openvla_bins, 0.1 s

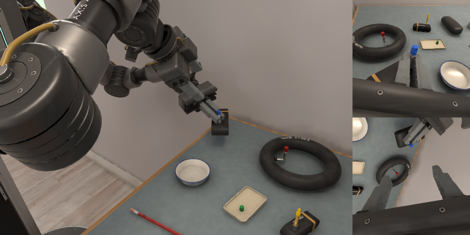R 47 -82 603, 55 41 73, 0 -87 49, 70. L 117 -1 748, 55 62 -56, -84 44 -33, 7. Camera 506, -7 -85 -52

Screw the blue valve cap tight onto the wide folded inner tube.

128 128 128 128 128 128 163 130 134 135 122 123 130 0
